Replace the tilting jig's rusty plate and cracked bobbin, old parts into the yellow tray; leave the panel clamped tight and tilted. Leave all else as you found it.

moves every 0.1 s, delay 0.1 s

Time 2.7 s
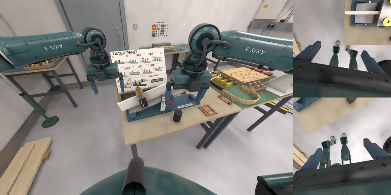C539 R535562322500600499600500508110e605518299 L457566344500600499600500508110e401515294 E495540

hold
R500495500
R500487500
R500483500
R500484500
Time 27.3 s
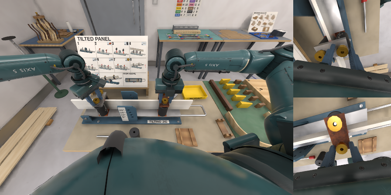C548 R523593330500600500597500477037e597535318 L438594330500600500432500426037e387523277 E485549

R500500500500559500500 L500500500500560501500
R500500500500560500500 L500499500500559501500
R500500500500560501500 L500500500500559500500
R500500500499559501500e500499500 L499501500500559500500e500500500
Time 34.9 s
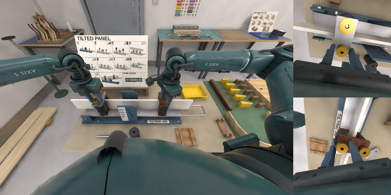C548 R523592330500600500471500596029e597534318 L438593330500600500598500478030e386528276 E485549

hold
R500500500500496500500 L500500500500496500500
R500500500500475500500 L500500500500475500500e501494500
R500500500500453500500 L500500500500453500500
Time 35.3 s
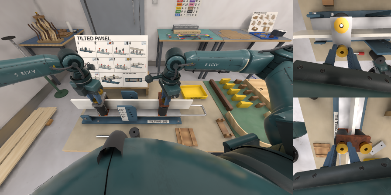C548 R523592330500600500469500595029e597534318 L438593330501600500598500481028e386527276 E485549

R500500500500443500500e500498500 L500500500500443500500
R500500500501441500500 L500500500500441499500
R500500500501440500500 L500500500500440499500
R501500500501440499500 L501500500500440499500
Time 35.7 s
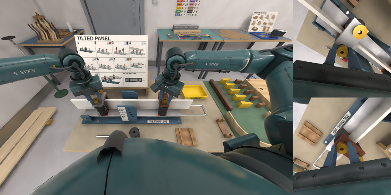C548 R523592330500600500408500539029e597534318 L438593330500600500579500561028e386526277 E485549

R501500500501441499500e500498501 L501500500501441499500
R501500500501441499500 L501500501501441499500
R501500500500440499500 L501500501501440499500
R501500500500440499500 L501500501501440499500e500495499
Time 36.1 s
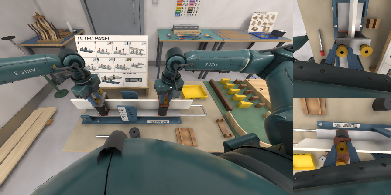C548 R523592330500600500412500452029e597534318 L438593330499600499502501600028e387526277 E485549

R501500500501440499500e499497500 L501500501501440499500
R501500500501441499500 L501500501501441499500
R501500500501440499500 L501500501501440499500
R501500500501441500500 L501500501501441500500
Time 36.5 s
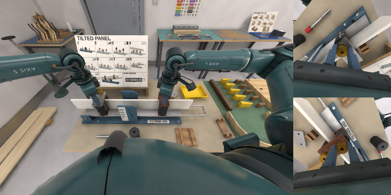C548 R523592330500600500483500402028e597534318 L438593330500600499423500564028e387524277 E485549

R501500500501441500500e501498499 L501500501501441500500
R501500500501441499500 L501500501502441500500
R501500500501440499500 L500500501501440500500e501495500
R501500500501440500500 L500500501501440500500
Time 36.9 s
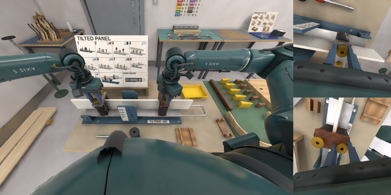C548 R523592330500600500566500425028e597534318 L438593330500600499402500480028e387523277 E485549

R501500500501440500500 L500500501501440500500
R501500500501441500500e501499499 L500500501501441499500
R501500500500441500500 L500500501501441500500
R501500500500440499500 L500500501501440500500e502493500
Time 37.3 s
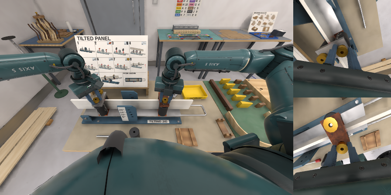C548 R523592330500600500600500504028e597534318 L438593330500600499454499411028e387521277 E485549

R501500500501440499500 L500500501501440499500
R501500500501445499510e500498500 L500500501501444499510
R501500500500466499509 L500500501501466500509
R501500500500488499500 L500500500501488500500
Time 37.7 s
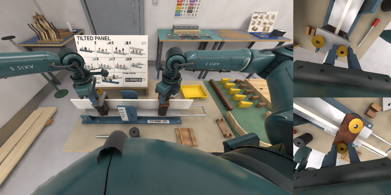C548 R523592330500600500565500576033e597533318 L438593330500600500535500406034e388519277 E485549

R500500501500498500500
R499500501500504500500 L500500500500504500500
R499500500500525500500 L500500500500525500500
R500500500500547500500 L500500500500548500500
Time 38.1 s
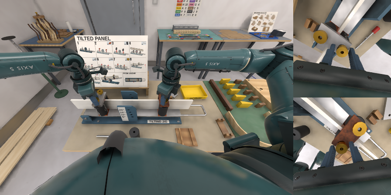C548 R523592330500600500566500575037e597534318 L438593330500600500533500406037e388520277 E485549

R500500500500557500500e500498500 L500500500500558501500e498504499
R500500500500560501500 L500500500500559501500
R500500500500560501500 L500500500500559501500
R500500500500560500500 L500500500500560501500
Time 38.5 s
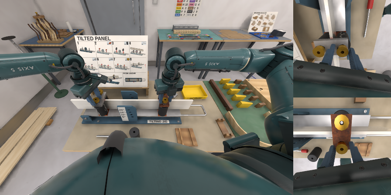C548 R523592330500600500600500499037e597534318 L438593330500600500450500413037e387522277 E485549

R500500500499559500500e500498500 L500500500499559501500e500501500
R500500500499559501500 L500500500499559500500
R500500500500560501500 L500500500500560500500
R500500500500560500500 L500500500500560500500
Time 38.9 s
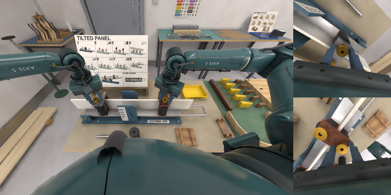C548 R523592330500600500562500421037e597533318 L438592330500600500401500485037e387523277 E485549

R500500500500559500500 L500500500500560501500e499500499
R500500500500559501500 L500500500500560501500
R500500500500559501500e501499500 L500500500500559500500
R500500500499559500500 L500500500500559500500
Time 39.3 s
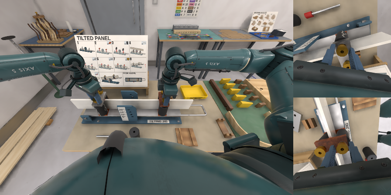C548 R523592330500600500478500403037e597534318 L438593330500600500427500568037e387524277 E485549

R500500500499560500500 L499500501500559500500
R500501500500559500500e500499500 L500501500500559501500e499503499
R500500500500559501500 L500500500500559501500
R500499499500560501500 L500499500500560501500
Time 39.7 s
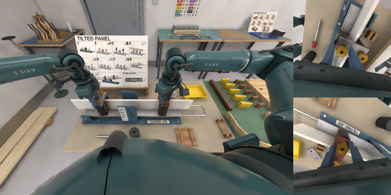C548 R523592330500600500410500457037e597534318 L438593330500600501507499600037e386525276 E485549

R500499500500560500500 L500500500499559500500
R500501500499559500500e499499502 L500500500499559500500
R500501500499560501500 L500500500500560501500
R500500500500559501500 L500500500500559501500
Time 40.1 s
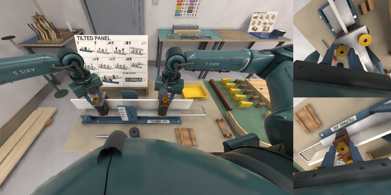C548 R523592330500600500410500544037e597534318 L438593330500600500582500557037e386527276 E485549

R500500500500559500500 L501501500500560500500e500501500
R500500500499555500481e499498501 L500500500500555500481
R500500500499534500500 L500500500500534501500
R500500500500512500500 L500500500500512500500
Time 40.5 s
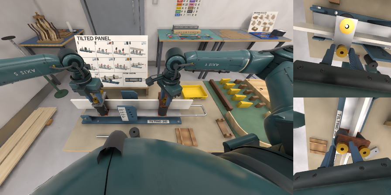C548 R523592330500600500471500596037e597534318 L438593330500600500598500478030e386527276 E485549

R500500500
hold
hold
hold
